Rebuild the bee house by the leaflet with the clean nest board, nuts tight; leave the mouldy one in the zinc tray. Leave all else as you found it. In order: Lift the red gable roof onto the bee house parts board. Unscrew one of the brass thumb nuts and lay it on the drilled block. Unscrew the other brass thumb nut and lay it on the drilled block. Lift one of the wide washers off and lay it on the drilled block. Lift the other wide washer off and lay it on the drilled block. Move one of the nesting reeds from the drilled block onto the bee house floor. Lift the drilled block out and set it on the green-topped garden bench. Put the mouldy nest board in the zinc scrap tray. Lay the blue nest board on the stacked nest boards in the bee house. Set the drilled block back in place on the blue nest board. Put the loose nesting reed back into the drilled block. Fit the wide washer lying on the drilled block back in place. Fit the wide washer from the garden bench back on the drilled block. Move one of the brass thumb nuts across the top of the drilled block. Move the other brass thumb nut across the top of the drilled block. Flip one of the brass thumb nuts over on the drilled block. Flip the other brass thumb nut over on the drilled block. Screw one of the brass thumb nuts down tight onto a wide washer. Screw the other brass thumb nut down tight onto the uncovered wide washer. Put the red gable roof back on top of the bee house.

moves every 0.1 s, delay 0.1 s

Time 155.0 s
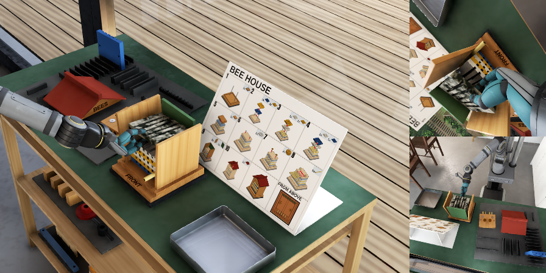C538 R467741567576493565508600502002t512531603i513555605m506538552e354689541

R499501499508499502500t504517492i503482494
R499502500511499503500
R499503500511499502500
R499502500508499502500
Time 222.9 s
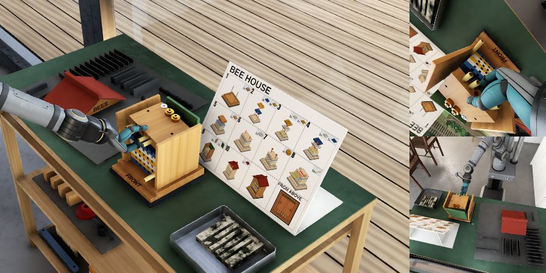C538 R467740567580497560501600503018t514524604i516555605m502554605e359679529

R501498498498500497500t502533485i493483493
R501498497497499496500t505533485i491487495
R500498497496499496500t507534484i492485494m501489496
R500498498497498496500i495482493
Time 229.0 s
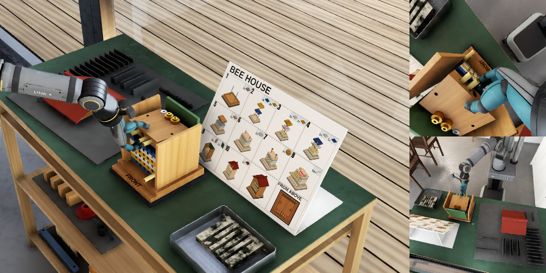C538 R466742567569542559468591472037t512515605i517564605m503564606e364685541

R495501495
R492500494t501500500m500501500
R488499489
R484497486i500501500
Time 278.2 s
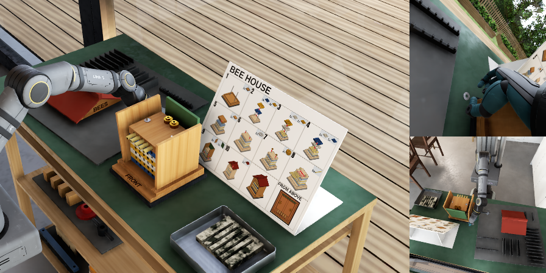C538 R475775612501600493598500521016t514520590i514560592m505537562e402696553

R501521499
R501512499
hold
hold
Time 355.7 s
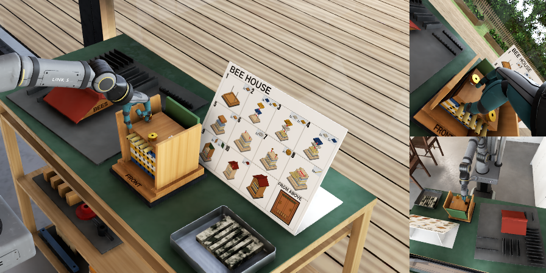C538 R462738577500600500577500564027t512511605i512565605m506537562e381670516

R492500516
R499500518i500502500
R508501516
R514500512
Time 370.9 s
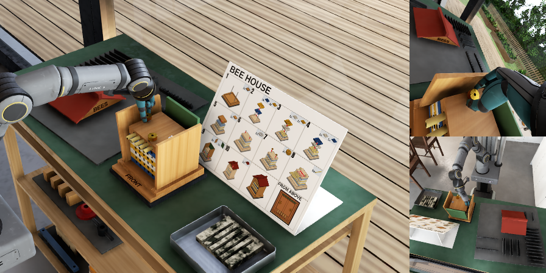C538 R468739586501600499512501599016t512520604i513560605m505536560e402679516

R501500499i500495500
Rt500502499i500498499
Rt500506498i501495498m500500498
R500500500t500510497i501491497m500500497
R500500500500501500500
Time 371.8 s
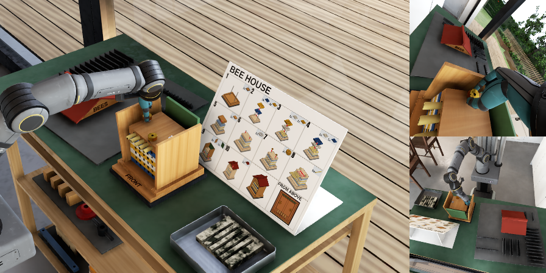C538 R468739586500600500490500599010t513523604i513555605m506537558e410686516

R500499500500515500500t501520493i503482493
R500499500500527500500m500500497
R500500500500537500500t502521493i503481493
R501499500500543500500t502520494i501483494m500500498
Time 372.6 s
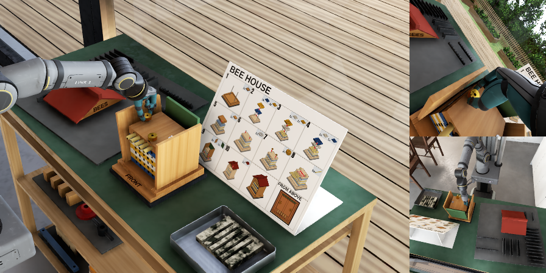C538 R468739586500600500560500580010t512524604i513555605m506538553e394675518

R500500500500549500500t503512497i502487496
R500500500500549500500t503514496i502485495
R500500500499549500500t503516495i503483494
R500500500499549499500t503518494i503481493e499508525
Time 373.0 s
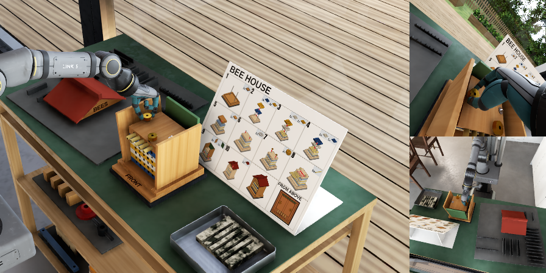C538 R468739586499600501594501533009t513524604i513555605m506538553e387673525

R499500499499549499500t503520493i503479492
R499499499499544499500t504520493
R499499499499528500500t505520493
R499499499499513500500
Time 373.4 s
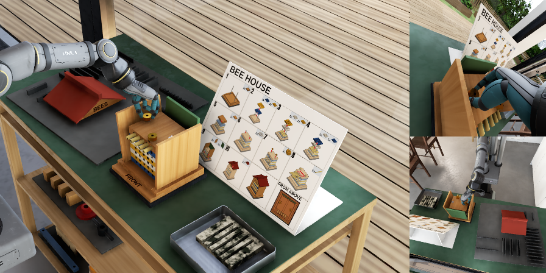C538 R468739586500600501598500478009t512525604i513555605m506538553e387676533

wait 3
Rt502512496i502487496
Rt500502500i500498500
R499500499499499501500t500499500i500501500
R499500499499495501500t500498500i500501500
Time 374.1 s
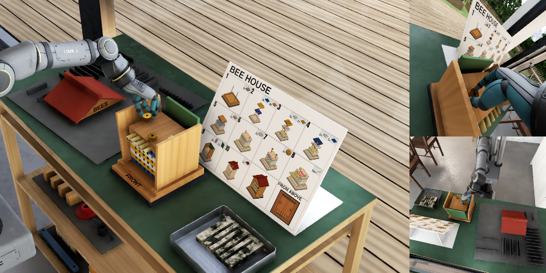C538 R468739586501600501596499472010t512524604i512555605m506538553e387677535

R500500499500478501500t500498500i500501500
R500500500500457501500t500497500i500502500
R500500500500443500500t500497500i500503500
R500500500500439500500i500502499
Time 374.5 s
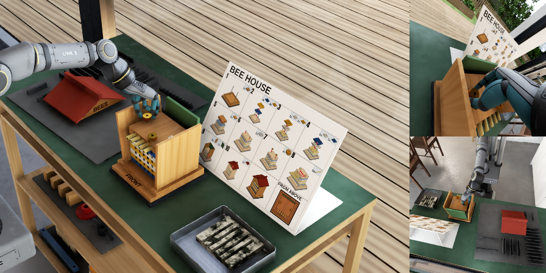C538 R468739586499600500600501494014t512522604i512558606m506538553e386675531

R500499499501439500500
R501499499501440500500t500498500m500499504
R502498499502439500500m500498506
R502498500502438500500m500499506
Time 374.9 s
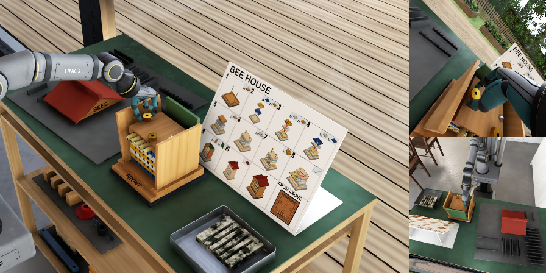C538 R467739586500600499578501563017t512520604i512560605m506537553e389673521

R502498501502436501500m500500505
R501498501502436501500t500501500m500501505
R501499500502450501500t500505500i500497500
hold
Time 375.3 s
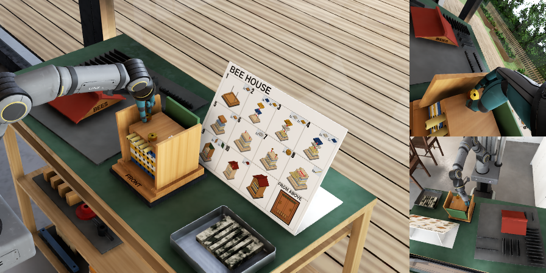C538 R468739586501600499514501599017t512519604i512561605m506536560e404681515

Rt500502500
Rt500498500i500497501
Rt500498500i500497501
Ri500496500
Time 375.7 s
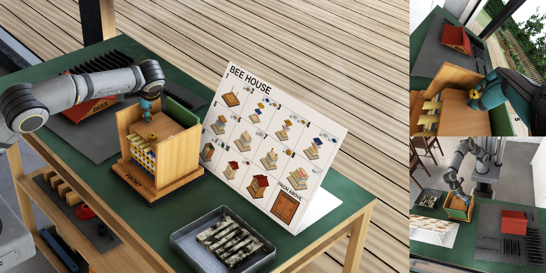C538 R468739586500600500489500599014t512520605i512558605m506537563e410686516

Rt501506499i501496499
Rt501514497i502490497m500500498
Rt502519495i503485495m500500497
Rt501517496
R500500500500508500500m500500497
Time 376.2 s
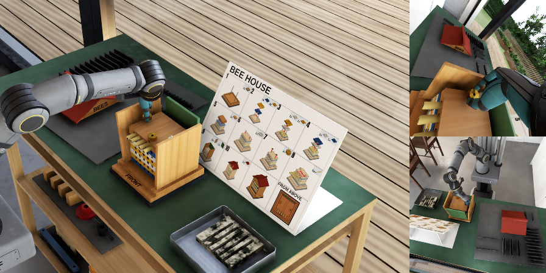C538 R468739586500600500490500599010t513523604i514554605m506537561e410686516

R500500500500520500500i502485495m500500497
R500500500500533500500t502517495
R500500500499540500500m500500497
R501500500499544500500t503513496i500489496
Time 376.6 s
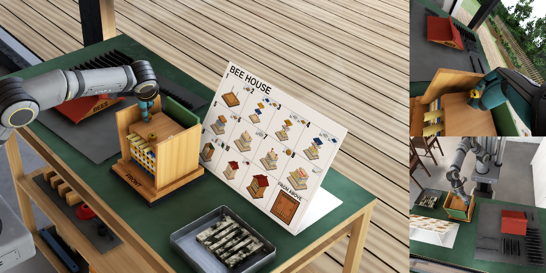C538 R468739586500600500515500599010t511523604i515554605m506537557e405682515

R501500499499545500500t504509498i499493498m500500497
R501500499500547499500
R501500499500548500500i500492498m500500498
R501500499500549500500t503509498i501490497m500501498
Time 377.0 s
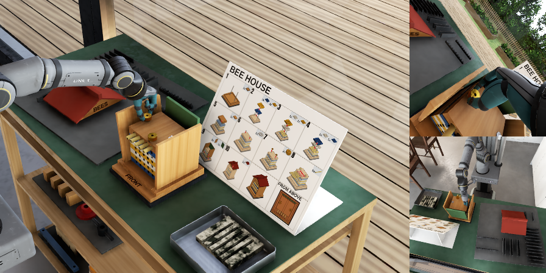C538 R467739586500600500565500576010t513524604i513555605m506537554e393674518

R501500498500549500500t502511497i501487496
R501500498499549499500t502513496i502485495
R501500498499549499500t502515495i502483494
R501499497499542499500t503517494i503481493
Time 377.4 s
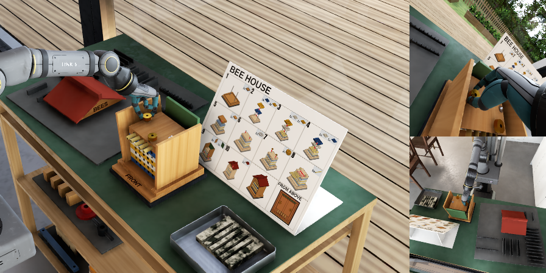C538 R468739587499600501596500528009t513525604i513555605m506538553e386673525

R500499497499531500500t503518494i503480492
R500499497499522500500
R500500497499518500500
R500500497499517500500t504518494
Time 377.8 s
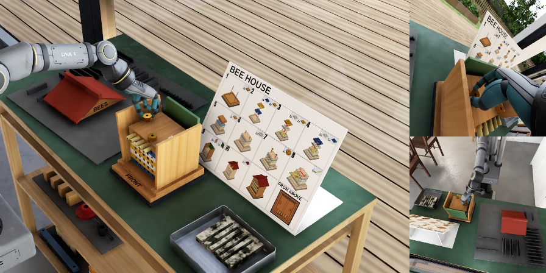C538 R468739587500600501600500491008t512525604i516554605m506538553e386675532

R499500497499517501500
R499500497499513501500
hold
Rt506518493i500481493
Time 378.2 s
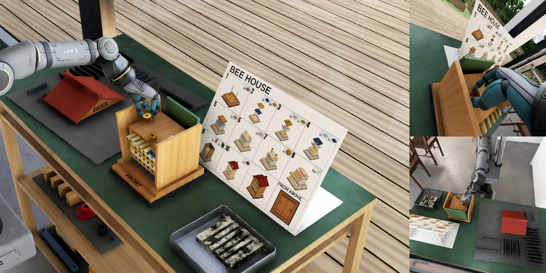C538 R468739587500600501597500474008t512525604i516554605m506538553e387677536

hold
hold
R500499499500500500500
hold
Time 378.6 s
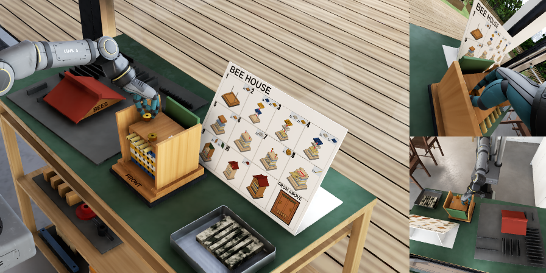C538 R468739587501600501596499473008t515526604i513555605m506538553e387678536

Rt501517494
hold
hold
R500499499500500500500
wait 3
R499500498499500501500t501511497i502488496
R498500497t500502500i500498500
R498500497499500502500t500499500i500501500
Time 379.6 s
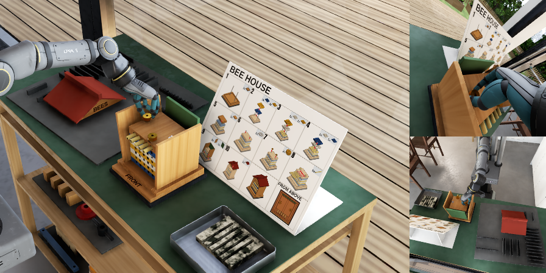C538 R468739587501600501596499473008t515525604i513554605m506538553e387678536

R498500497500496501500t500499500i500501500
R499500498500478501500t500498500i500501500
R499500498500458501500t500497500i500501500
R500500498500443501500t500496500i500502500
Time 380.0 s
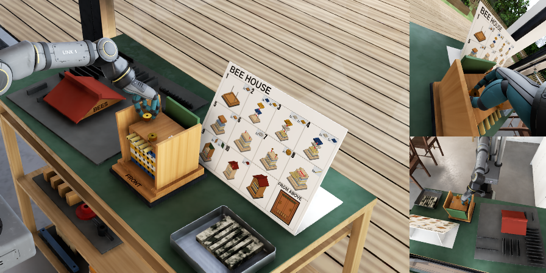C538 R468739586500600500599500487012t515523604i513558606m506538553e386677535

R500500499500439500500i500502499
R501499499501439500500
R501499500501440500500
R502498500502439500500i500499500
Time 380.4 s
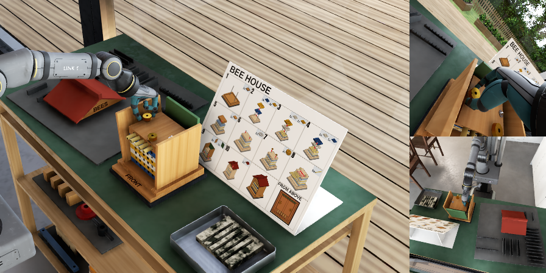C538 R467739586499600499583502555016t515520604i513560605m506538553e387673524

R501498501502437500500t499499500m500500501
R501498501503435500500m500499505
R501498501502435500500t497500500i500501500m499499510
R501499500502450500500t498504500i500497500
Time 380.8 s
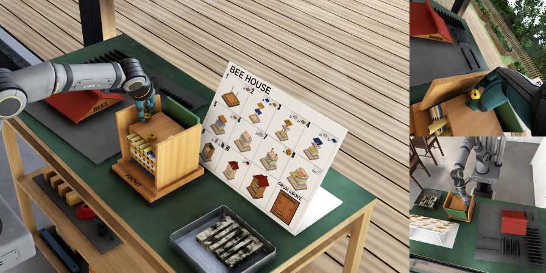C538 R467739586500600499523501597016t515519604i513559605m506537555e399677517

R501499499
Rm500500502
Rt500499500i500496500
Rt500501500i500499500
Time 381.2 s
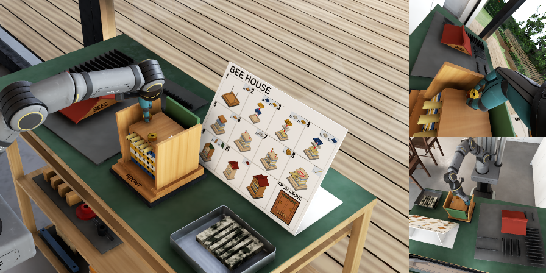C538 R468739586500600500490500599012t513522604i513557605m505536562e409685517

Rt500508498i501493498m500500499
Rt501517495i502486495m500500497
Rt502521493i503482493
Ri503483494m500500497
Rt502520493i503483494m500500497
R500499500500508500500
R500499500500520500500m500500497
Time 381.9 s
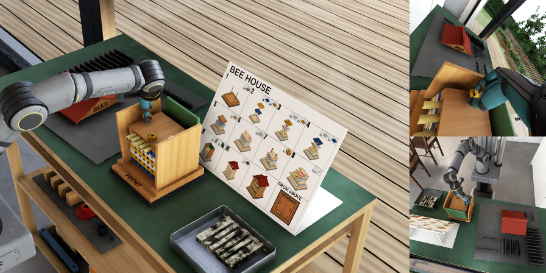C538 R468739586500600500490500599009t513524604i514554604m505537558e409685517

R500499500500532500500
R500499500500540500500
R500500500500544500500t505520494m500500498
R501500500500546500500
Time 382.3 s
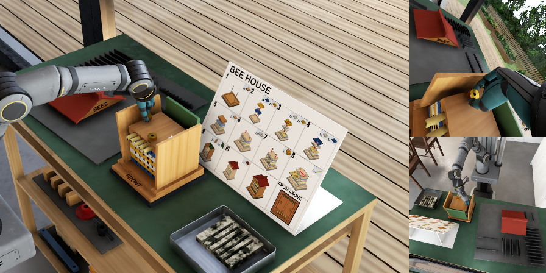C538 R468739586500600500528500596008t508524604i515554604m505537556e402679516

R501500500500547500500t509520494i501483494m500500498
R501500500500548500500
R501500500500549500500t511520493m500501498
R501500499500549500500
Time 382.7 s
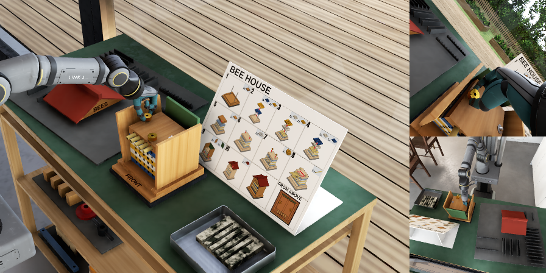C538 R468739586500600500575500566008t508525604i515554605m505537554e390673520

R501499499500542499500
R501499499500531499500
R501500499499522500500
R501500499499518500500
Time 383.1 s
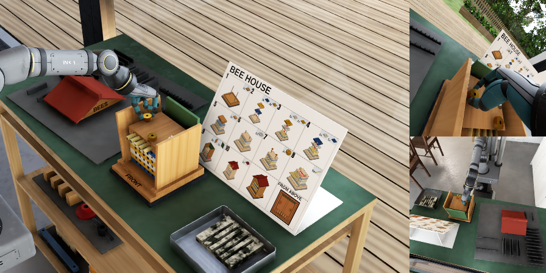C538 R468739586500600501597500526009t510524604i515555605m505538552e385673527

R501500498499517500500
R501500497500517500500
R500500497500517500500
R500500496500517501500
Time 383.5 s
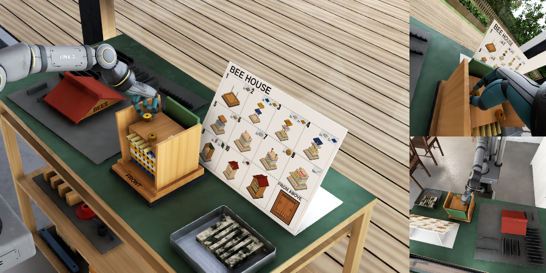C538 R468739587501600500600499506007t515526604i515554605m505538552e385674530

R500499499500500500500
Rt504517494
hold
hold
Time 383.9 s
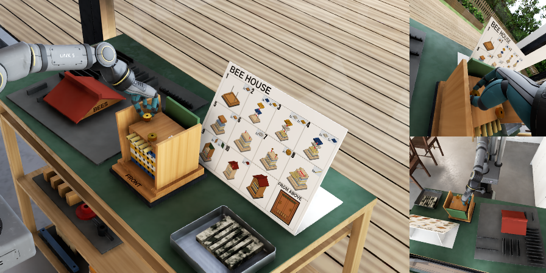C538 R468739587501600501600499504007t515526604i514554605m505538552e385675531

hold
Rt504516494
Rt502508498i500492498
Rt500499500i500501500
R500500498500499501500
R500500498500496501500t500499500i500501500
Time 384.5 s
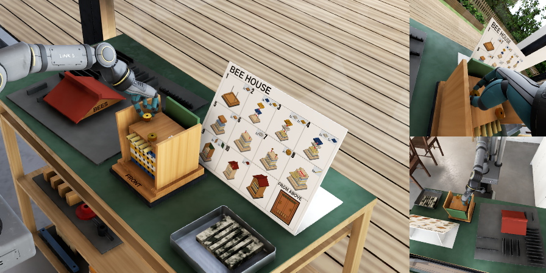C538 R468739587501600501600499504009t515525604i514555605m505538552e385675531

R500500498500478501500t500498500i500501500
R500501499500459501500t500497500i500503500
R500500499500445500500
R501500499500441499500
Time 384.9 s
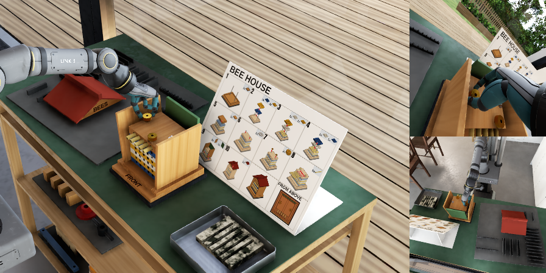C538 R467739587500600500594500533012t515523604i514558605m505538552e385673528

R501499500501439499500t499497500m500499504
R502498500501436500500i499501500m500500505
R502497501502433500500m500500506
R501497501502432500500t499498500m500500505
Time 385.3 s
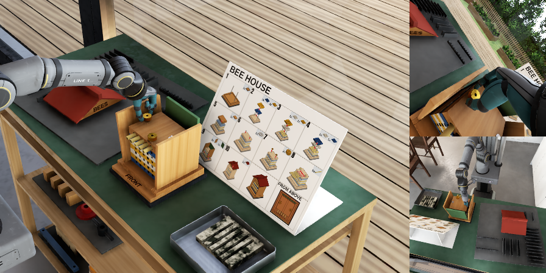C538 R467739586500600498548501588015t514520604i514559605m505537556e393675519

R501498500503444500500t499504500i499497500m500499505
R501499500502466501500t499499500
hold
Rt499498500i500496500
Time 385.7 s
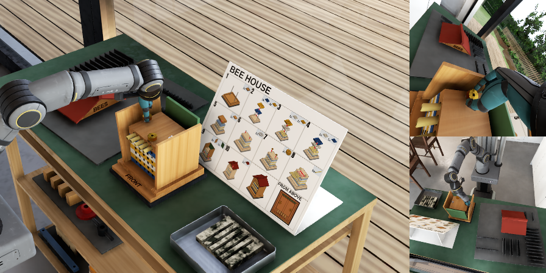C538 R468739586501600500491500600015t513519604i513557605m505536562e408684517

Rt500506499i501496499
R500499500t501514497i502490497m500500498
Rt501521494i502484494m500500497
Rt501518495i502486495
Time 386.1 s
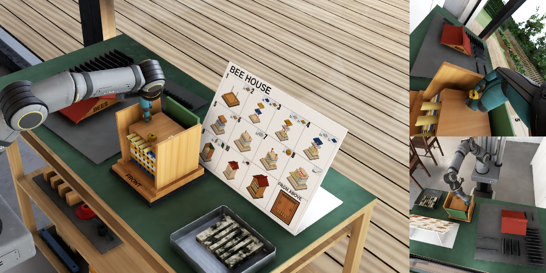C538 R468739586500600500489500599011t513521604i514553604m505536561e409685517

Rt501518495i502486495m500500497
Rt501520494i503484494m500500497
R500499501500507500500
R500499501500518500500m500500497
R500499501500530500500
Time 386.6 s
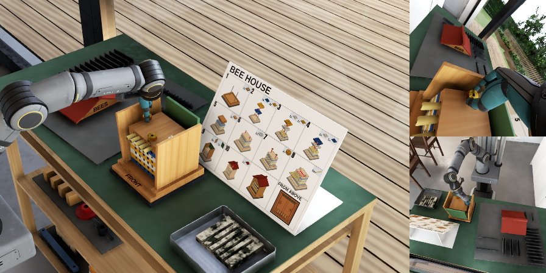C538 R468739586500600500491500600010t514522604i514553604m505536557e409685517

R499499500500538500500
R500499500500543500500m500501498
R500499500500546500500
R501499500500547500500t509520494
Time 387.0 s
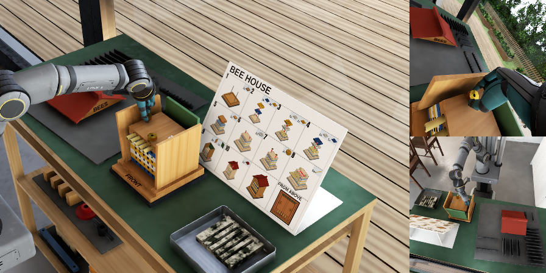C538 R468739587500600500531500595009t508522604i514552604m505536555e399678517

R500499500500548499500
R501499500501543499500t513520494m500501499
R501500500500497500500
Rt515520494
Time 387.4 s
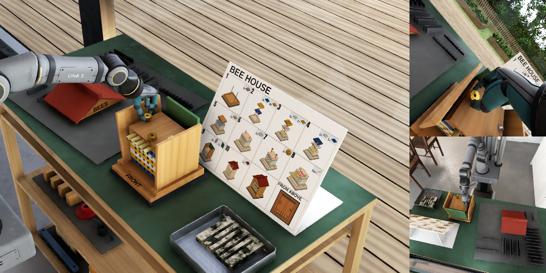C538 R468739587500600500577500564009t505523603i515551604m505537553e389673522

hold
R500500500
hold
Rt509518495i501488496
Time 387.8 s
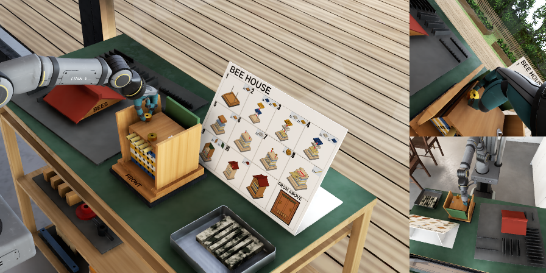C538 R468739587500600500565500576010t510522604i515552604m505538553e391674520

Rt504507499i500495499
Rt500499500i501500500
Ri500501500
Rt501498500i500501500
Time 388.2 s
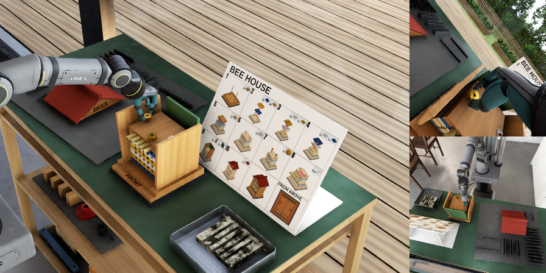C538 R468739587500600500565500576012t509521604i515553605m505538553e391674520

Rt501498500i500502500
Rt501498500i500502500
hold
R501499499t501498500m500500501
R501491498t502496500i499505500m500499504
R501482495i499506500m500498506
